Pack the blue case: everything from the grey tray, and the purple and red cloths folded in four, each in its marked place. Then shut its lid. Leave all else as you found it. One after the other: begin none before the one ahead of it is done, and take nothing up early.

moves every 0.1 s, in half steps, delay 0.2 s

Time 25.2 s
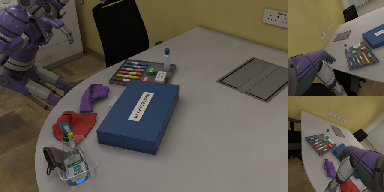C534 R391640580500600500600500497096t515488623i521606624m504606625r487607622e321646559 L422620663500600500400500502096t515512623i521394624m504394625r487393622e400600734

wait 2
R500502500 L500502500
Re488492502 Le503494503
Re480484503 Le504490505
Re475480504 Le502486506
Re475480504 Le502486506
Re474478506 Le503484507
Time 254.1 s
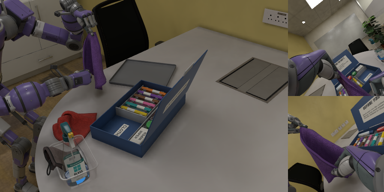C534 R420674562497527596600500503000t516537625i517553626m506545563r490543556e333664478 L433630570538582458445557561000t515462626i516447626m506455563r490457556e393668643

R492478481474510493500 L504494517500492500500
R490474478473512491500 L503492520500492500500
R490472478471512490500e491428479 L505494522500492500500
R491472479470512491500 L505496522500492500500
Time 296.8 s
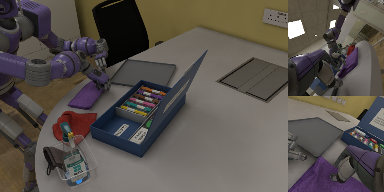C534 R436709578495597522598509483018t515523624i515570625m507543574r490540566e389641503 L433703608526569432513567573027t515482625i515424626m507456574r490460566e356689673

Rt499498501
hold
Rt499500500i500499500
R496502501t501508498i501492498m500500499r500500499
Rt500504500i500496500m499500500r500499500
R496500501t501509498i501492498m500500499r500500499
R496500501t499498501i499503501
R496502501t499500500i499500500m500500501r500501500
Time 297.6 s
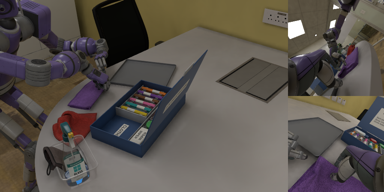C534 R435710578495597522598509483012t516527624i516565625m506543574r490540566e389641503 L433703608526569432513567573027t515482625i515424626m507456574r490460566e356689673

R496502501t500512497i501488497m500500499r500500499
R494502502t503528489i505472488m500500497r500500497
R496500501t500498501i500503501m500500499r500499500
R496500501t499494502i499507502m500500502r500500502
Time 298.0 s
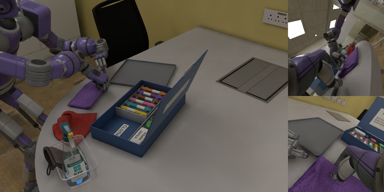C534 R434709578495597522598509483008t516530624i515563624m506543574r490541565e389641502 L433703608526569432513567573027t515482625i515424626m507456574r490460566e356689673

R496500501t500509498i501492498m500500501r500500501
R496502501t503527489i505473488m500500497r500500497
R496502501t504534483i507468483r500500497
R496502501t504531483i506470483m500500497r500500497
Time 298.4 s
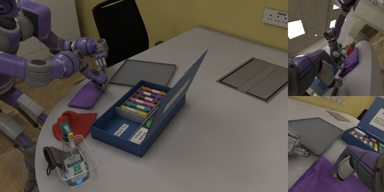C534 R433709579495597522598509483001t516535623i516559624m506543574r490540566e389641502 L433703608526569432513567573027t515482625i515424626m507456574r490460566e356689673

R496500501m500500497r500500497
Rt504531483m500500497
Rt504532483i507469482m500500497r500500497
Ri507468482m500500497r500501497
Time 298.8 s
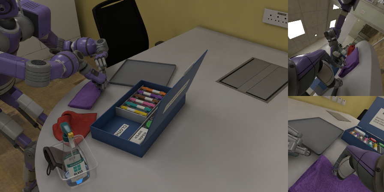C534 R432710579495597522598509483000t516539622i517555623m507543569r490540561e389641502 L433703608526569432513567573027t515482625i515424626m507456574r490460566e356689673

Rm500500497
Rt504533482i507468481m500500497r500501498
Rt504534482i507467481m500501498r500501498
Ri507467480m500501498
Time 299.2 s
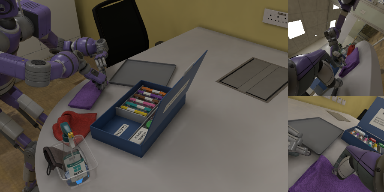C534 R432709579495597522598509483000t516539623i516555624m507544566r490541558e389641502 L433703608526569432513567573027t515482625i515424626m507456574r490460566e356689673

Rt504535481r500501499
Rt504536481i507467480m500501499r500501500
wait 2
Ri507466479
hold
R500498500
R500496500t504536480i507465479
R500490500
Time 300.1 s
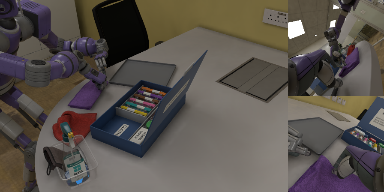C534 R432709579495597522598509483000t516539623i517555624m507545563r490543556e389641502 L433703608526569432513567573027t515482625i515424626m507456574r490460566e356689673

R500484500
R500478500
R500476500
R500474500
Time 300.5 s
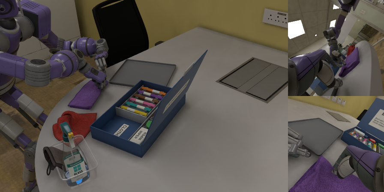C534 R432707579495597522598509483000t516539623i517555625m507545563r490543556e389640502 L433703608526569432513567573027t515482625i515424626m507456574r490460566e356689673

R500474500e502478499
R500476500
R500478500
R500486500
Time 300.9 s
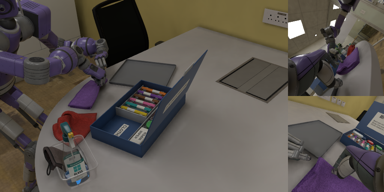C534 R432702579495597522598509483000t516539623i517555625m507545563r490543556e389637501 L433703608526569432513567573027t515482625i515424626m507456574r490460566e356689673

hold
hold
hold
hold
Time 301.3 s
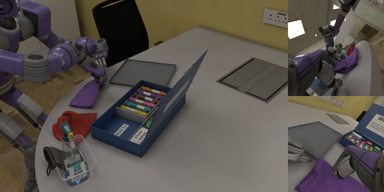C534 R432699579495597522598509483000t516539623i517555625m507545563r490543556e389635501 L433703608526569432513567573027t515482625i515424626m507456574r490460566e356689673

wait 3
R498498501 L502500496496502501500
R498496501 L504502489493502501500t500501500i500499500
R501496502 L506502482488504502500
R500496500 L508502478485506504500t500502500
R500496500 L508504475484506505500
R502496499 L508504475483506504500i500499500
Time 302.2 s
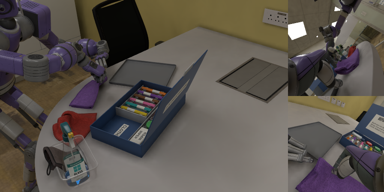C534 R432699579495597522598509483000t516539623i517555625m507545563r490543556e389635501 L434703606525566429514571570028t515483625i515423626m507456574r490460566e357690671

L505502478487506503500
R500498500 L506500482490504503500
L505502478
L505504471
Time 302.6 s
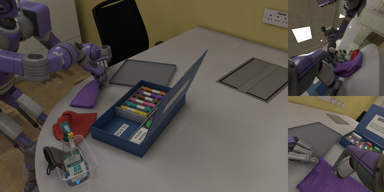C534 R432698579495597522598509483000t516539623i517555625m507545563r490543556e389634501 L435704601519557421514578560030t515484625i515422626m507456574r490460566e361694665

L503502469
L499502473
L496500475
L494500479
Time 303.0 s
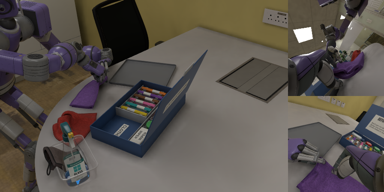C534 R432698579495597522598509483000t516539623i517555625m507545563r490543556e389634501 L436704595518556419514580559030t515484625i515422626m507456574r490460566e363695662

L492500486
L491502492
L493500495499500498500
hold
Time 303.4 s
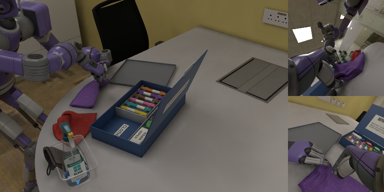C534 R432698579495597522598509483000t516539623i517555625m507545563r490543556e389634501 L435704591518556419514580559030t515484625i515422626m507456574r490460566e362696660

hold
hold
R502504499
R504510499 L497500500
R506518498 L493500501
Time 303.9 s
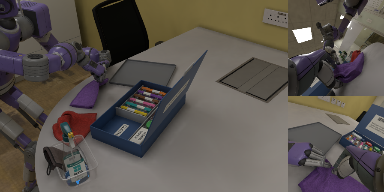C534 R432698579495597522598509483000t516539623i517555625m507545563r490543556e389634501 L434704591519556419515580558030t515484625i515422626m507456574r490460566e361697660

R509524498 L490500500i500501500
R510526497 L489500499
R510526497 L488500497t500499500
R509526495 L486500496
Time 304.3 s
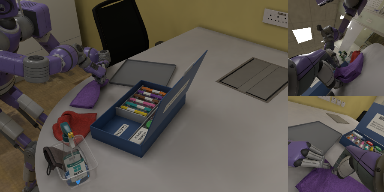C534 R433701579495597522598509483000t516539623i517555625m507545563r490543556e389636501 L433704591519556419515580558030t515484625i515422626m507456574r490460566e360697660

R507524497e501508504 L486500496i500501500
R506516498 L490500498
R504510499 L493500498
hold
